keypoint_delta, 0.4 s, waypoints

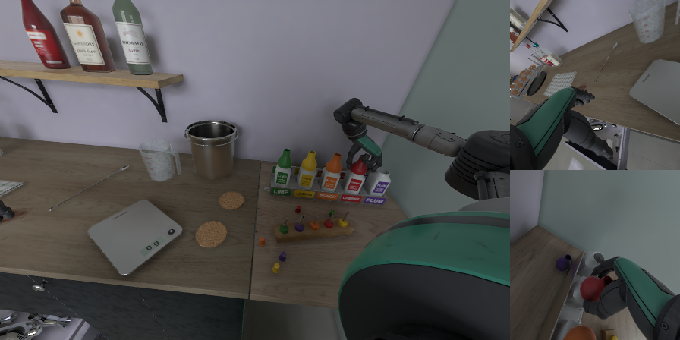R 395 333 546, 0 100 0, 98 0 -20, 45, tips 16 17 124, 24 77 125, 6 77 125, -10 43 56, -22 42 51. L -473 320 215, 0 100 0, 58 0 -81, 96, tips 15 12 123, 21 -106 124, 4 -106 125, -13 -107 122, -28 -104 102. Base. Head -36 29. Camera 473, 3 56 83, 100 -6 0

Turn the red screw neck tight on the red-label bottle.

R500500500500501517499501486t500499500i500501500m500501500r500500500l501499500 L500500500500501500500501500 B500500500
